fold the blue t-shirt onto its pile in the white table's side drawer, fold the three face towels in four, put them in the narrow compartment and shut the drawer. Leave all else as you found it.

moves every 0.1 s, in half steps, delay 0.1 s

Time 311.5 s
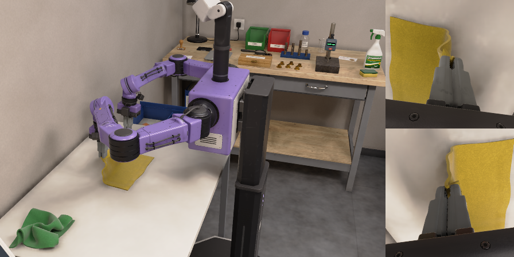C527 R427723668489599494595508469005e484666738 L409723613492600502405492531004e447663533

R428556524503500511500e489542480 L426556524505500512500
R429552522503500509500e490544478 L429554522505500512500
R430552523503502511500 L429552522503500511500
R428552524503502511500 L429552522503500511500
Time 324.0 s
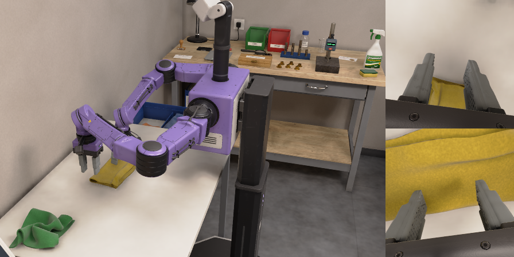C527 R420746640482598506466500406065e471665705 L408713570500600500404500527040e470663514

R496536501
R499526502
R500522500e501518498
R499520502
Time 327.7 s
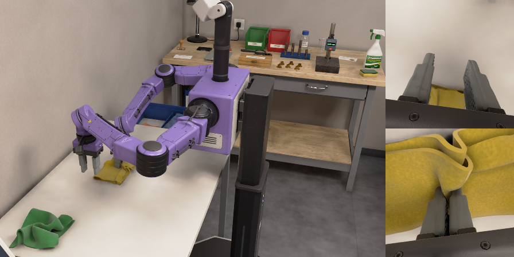C527 R420751640480598506466499406008e471667704 L408713570500600500404500527040e470663514

R502444501e501476511
R500442500
R499432502500498500500
R500422500
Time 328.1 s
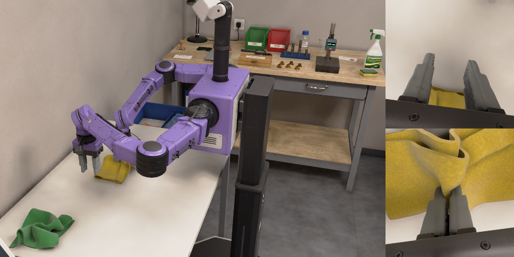C527 R420743640480598506466499406008e471663706 L408713570500600500404500527040e470663514

R502412501500496500500e505452510
R502406501e507452511
R502404501501496498500e508456509
R500404500e509454505
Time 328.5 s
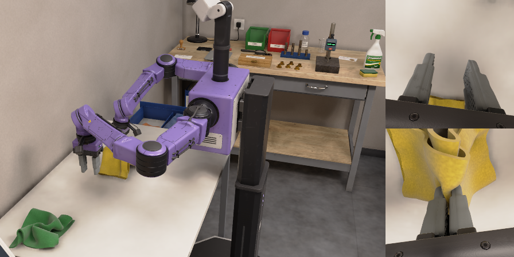C527 R420729641480598506467499406008e472654708 L408713570500600500404500527040e470664514

R500406500500496500500e508456502
R500410500500496500500e510456503
R500434500
R500460500
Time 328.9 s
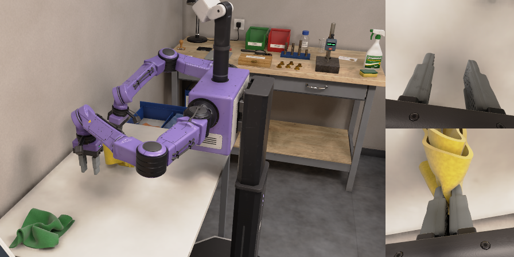C527 R420715641480598506469499405008e473648709 L408713570500600500404500527040e470664514

hold
hold
hold
hold
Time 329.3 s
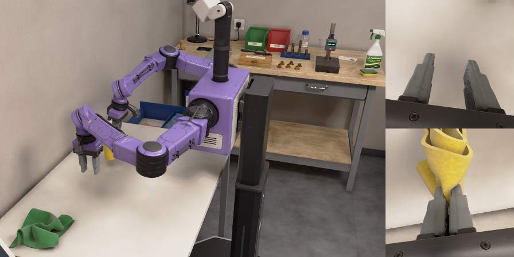C527 R420711640480598506469499405008e473647709 L408713570500600500404500527040e470664514

hold
hold
hold
hold
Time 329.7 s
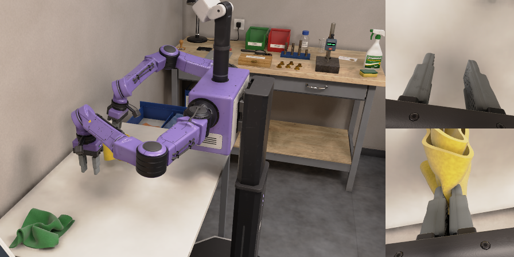C527 R420711640480598506469499405008e473647709 L408713570500600500404500527040e470664514

hold
hold
hold
hold
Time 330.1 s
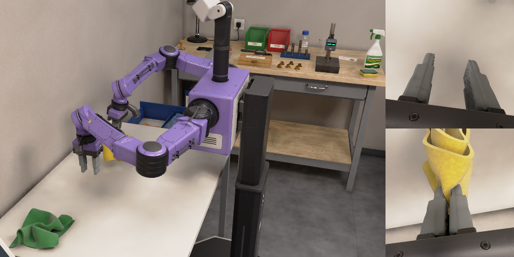C527 R420711640480598506469499405008e473647709 L408713570500600500404500527040e470664514

hold
hold
hold
hold
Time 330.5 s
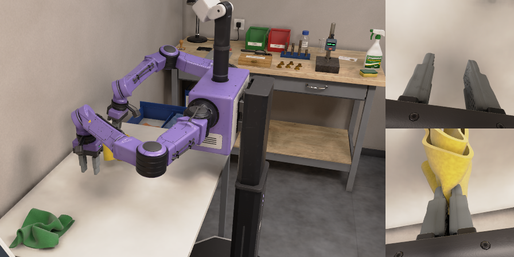C527 R420711640480598506469499405008e473647709 L408713570500600500404500527040e470664514

hold
hold
hold
hold
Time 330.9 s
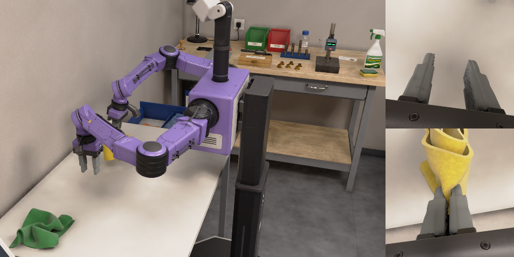C527 R420711640480598506469499405008e473647709 L408713570500600500404500527040e470664514

hold
hold
hold
hold
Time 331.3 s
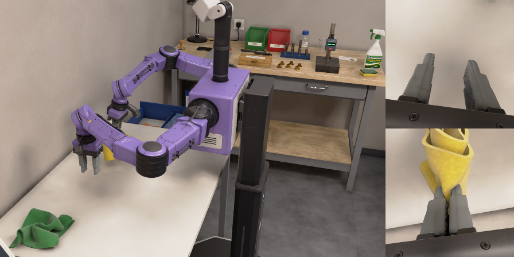C527 R420711640480598506469499405008e473647709 L408713570500600500404500527040e470664514

hold
hold
hold
hold
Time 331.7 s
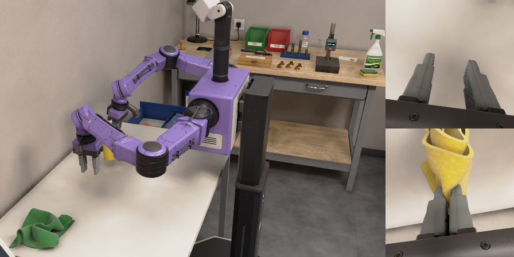C527 R420711640480598506469499405008e473647709 L408713570500600500404500527040e470664514

hold
hold
hold
hold
hold
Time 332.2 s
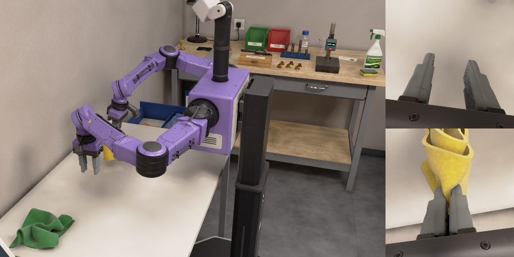C527 R420711640480598506469499405008e473647709 L408713570500600500404500527040e470664514

hold
hold
hold
R518498537
R536496574e525490578
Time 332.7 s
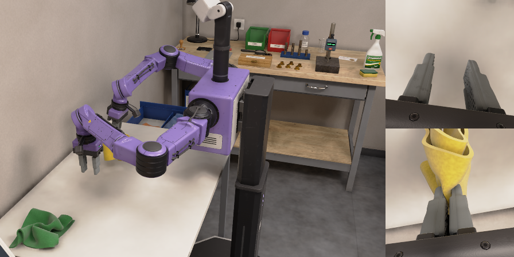C527 R420711641480598506469499405008e474647709 L408713570500600500404500527040e470664514

R551496607e540486610
R560496620e550490619
R563496625e559494618
R563496623e569494617
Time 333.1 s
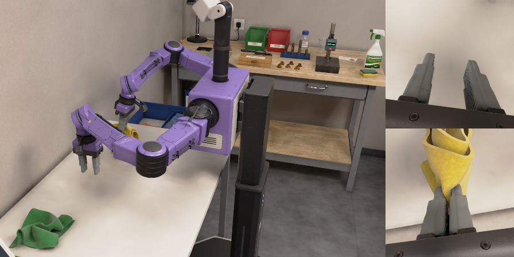C527 R427711655479598505469499405008e478645722 L408713570500600500404500527040e470664514

R563496623e577498613
R563496623e585502607
R563494623e592508603
R563496623e600510597
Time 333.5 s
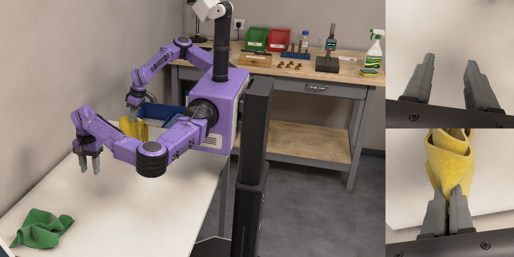C527 R437710676480598505469499405008e492645744 L408713570500600500404500527040e470664514

R563494623e608516591
R563496623e613522582
R563496623e621528576
R561496625e626532567
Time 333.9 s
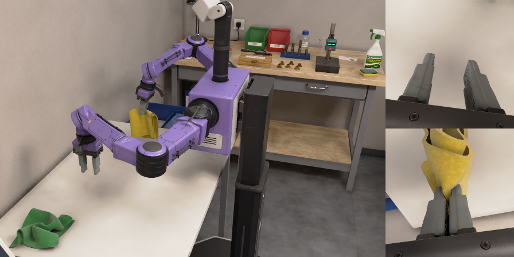C527 R446709695480598505469499405008e509648757 L408713570500600500404500527040e470664514

R551500628502498499500e622534553
R541502634505498497500e618536544
R532506637507500496500e607536532
R528506638507500496500
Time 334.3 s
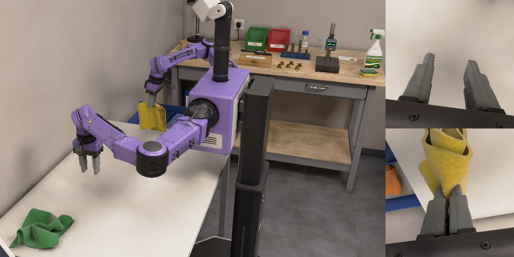C527 R453709714480598507470500405008e528653765 L408713570500600500404500527040e470664514

R527506640507500496500
R527506640507500496500
R527506640507500496500
R527508640507500498500
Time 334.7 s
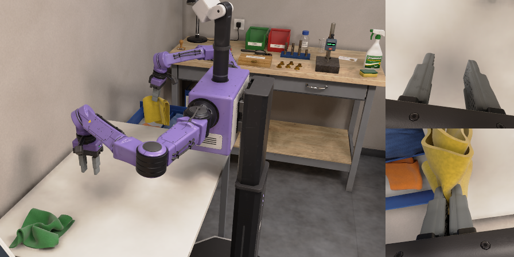C527 R456710733481598509470503405008e539657767 L408713570500600500404500527040e470664514

R525508639509500498500
R521508638509500498500
R507518631
R489528622507500496500
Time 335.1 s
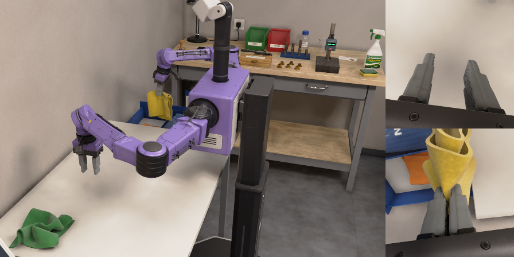C527 R459712756482598513470507405008e551662767 L408713570500600500404500527040e470664514

R472536615507500496500
R462540612509500497500
R460542611509500498500
R460542611509498498500
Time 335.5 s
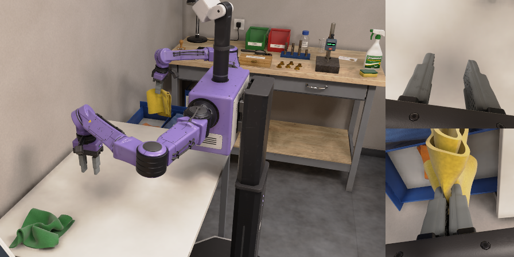C527 R455717774484597516470511405008e547661767 L408713570500600500404500527040e470664514

R460542611508498500500e453502503
R460542611509500498500e446504500
R459542609509500498500
R460544607509500498500
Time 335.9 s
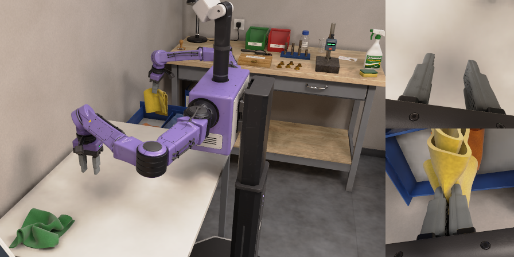C527 R450723788485597518470513406008e542661768 L408713570500600500404500527040e470664514

R469552591508500500500
R481562576508500500500
R492570560508500500500
R497574553
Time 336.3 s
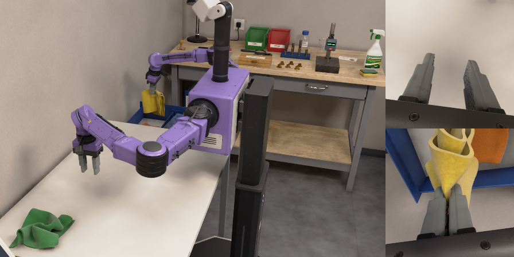C527 R445733803486597522470517406008e532663767 L408713570500600500404500527040e470664514

R497574551506500500500
R496572547506498500500
R498554535
R498532520
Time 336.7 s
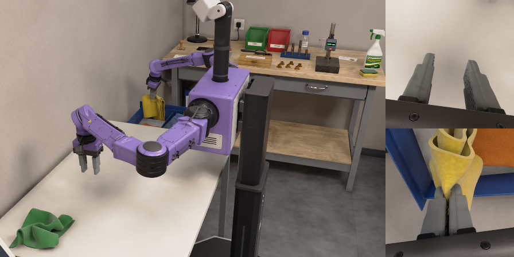C527 R445742810486596524470519406008e528665766 L408713570500600500404500527040e470664514

hold
hold
hold
R500500500502500499500
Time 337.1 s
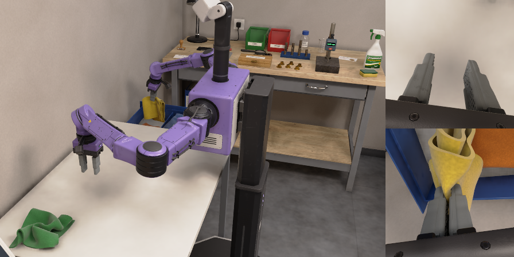C527 R445745812486596525471520407008e526667766 L408713570500600500404500527040e470664514

hold
hold
hold
hold
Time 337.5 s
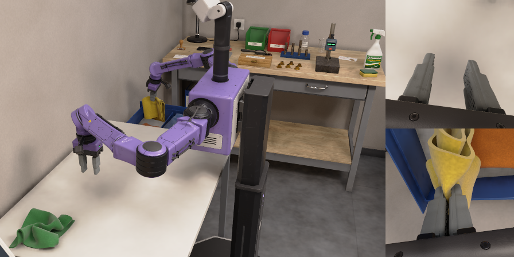C527 R445745812486596525471520407008e526666766 L408713570500600500404500527040e470664514

hold
hold
hold
hold
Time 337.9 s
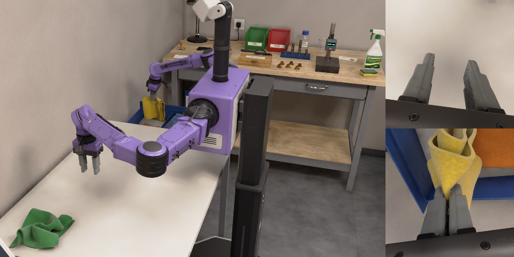C527 R445745812486596525471521407008e526666766 L408713570500600500404500527040e470664514

hold
hold
hold
hold
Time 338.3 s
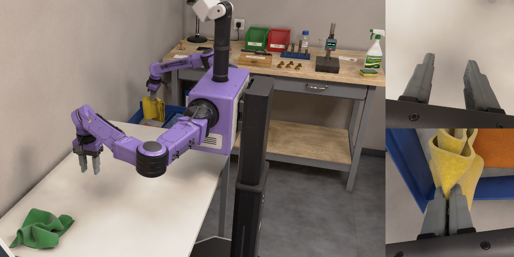C527 R445745812486596525471520407008e526666766 L408713570500600500404500527040e470664514

hold
hold
hold
hold
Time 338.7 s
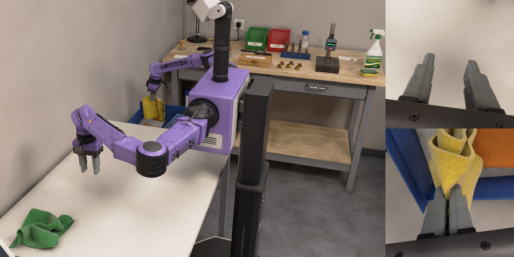C527 R445745812486596525471520407008e526666766 L408713570500600500404500527040e470664514

R501502502
R503516509502500499500
R506532521504500499500
R510546530507500498500e485526495
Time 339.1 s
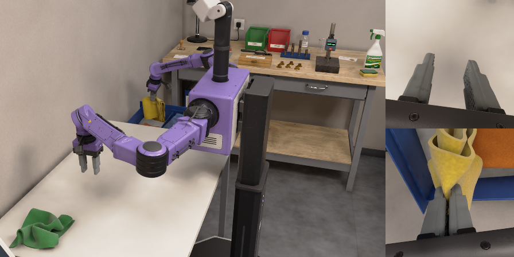C527 R445747813487596526471521407008e525667765 L408713570500600500404500527040e470664514

R509550532509500498500
R506548516509500497500
R501538498511500497500
R495532482514500496500
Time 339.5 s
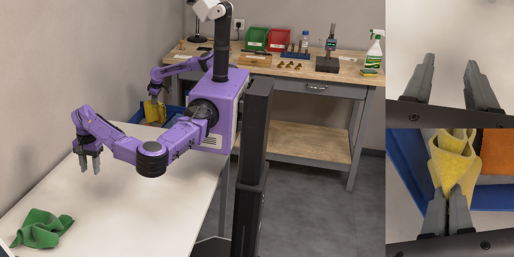C527 R446754816488595529471525408008e523671765 L408713570500600500404500527040e470664514

R491528474514500496500
R490528472514500496500
R490528470514500496500
R489530467516500496500
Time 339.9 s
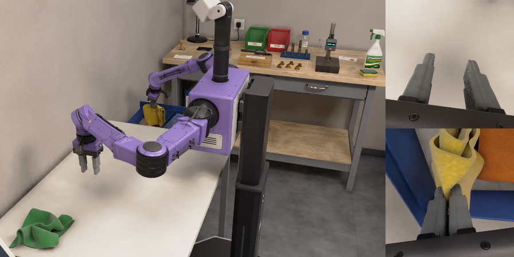C527 R445759812490593536471532410008e521671764 L408713570500600500404500527040e470664514

R488532463516500494500
R487532459516500494500
R486534456516500494500
R486534456518500495500
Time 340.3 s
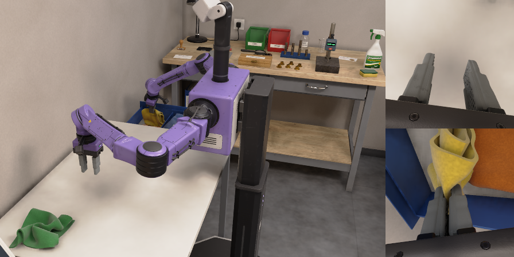C527 R443763807492590542472538412008e518672763 L408713570500600500404500527040e470664514

R486534456516500494500
R486532456
R487530459e481516488
R486528456500500500500
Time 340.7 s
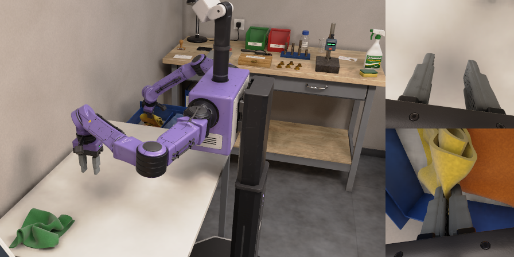C527 R441768801494587549473546415007e514673761 L408713570500600500404500527040e470664514

R487526459
R485526458498500501500
R487524459496500501500
R485524458491500503500
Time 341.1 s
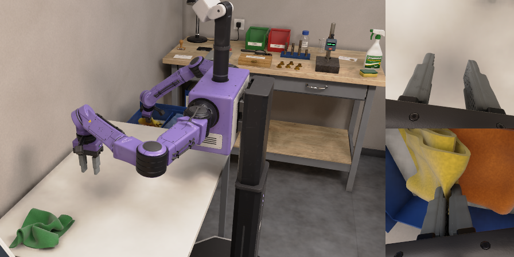C527 R439773794494588548473545415007e511676759 L408713570500600500404500527040e470664514

R487522459486500504500
R487520459481500507500
R487518459479500506500
R486518456477500508500
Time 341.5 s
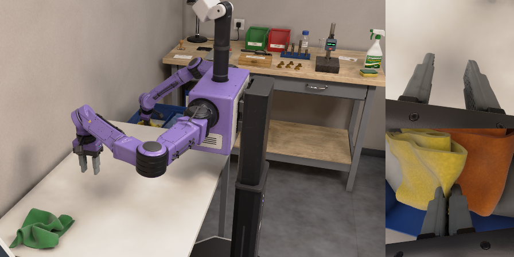C527 R437776787491591541471537412007e510677759 L408713570500600500404500527040e470664514

R487516461479500506500
R490512470484500506500
hold
hold
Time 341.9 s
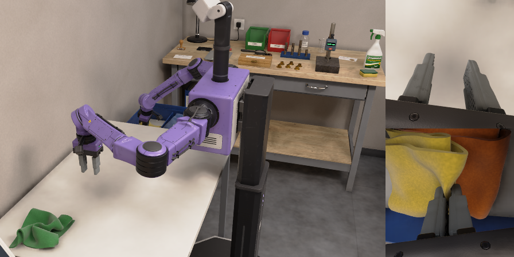C527 R435778782489594533471529409007e509677758 L408713570500600500404500527040e470664514

hold
R501500498498500501500
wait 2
R500500500
R499500498498500501500
R497504491491500502500
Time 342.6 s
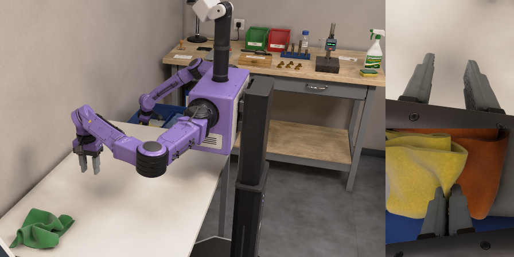C527 R435778782488594532470527408007e510678759 L408713570500600500404500527040e470664514

R495508482486500504510
R493508481484500504504
R494504484486500504508
R495500488491500503500
